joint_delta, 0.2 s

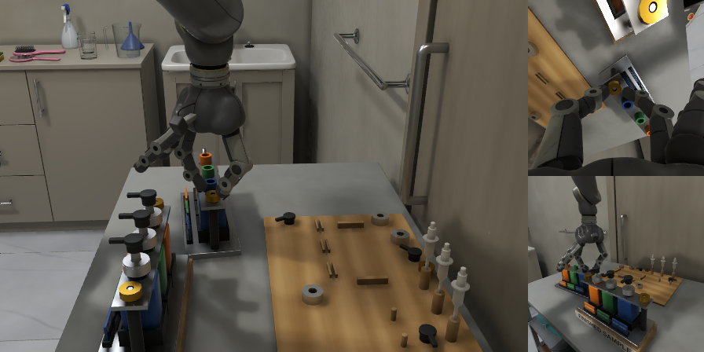R joints 8 34 46 113 -43 54 -125, 477 253 141, -4 4 -100, -96 26 5, 21, tips 0 -23 176, 30 125 157, 0 21 178, -30 125 157. Torso joints 832. Camera 748 -539 537, -20 89 -42, 98 22 0

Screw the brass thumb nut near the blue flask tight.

R498501498500501498505499t500500500i500500500m500499500r500500500
